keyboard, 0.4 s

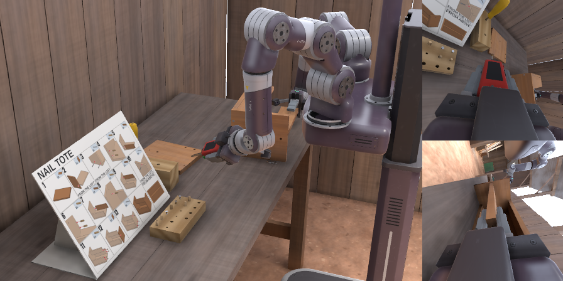R 298 818 2007, -31 0 -95, 0 -100 0, 20. L 11 716 1479, -49 49 72, 37 -63 68, 46. Base. Camera 1663, 0 42 91, 100 0 0

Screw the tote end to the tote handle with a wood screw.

R> x20 L> a24 s18 k22 q3 j7 x10
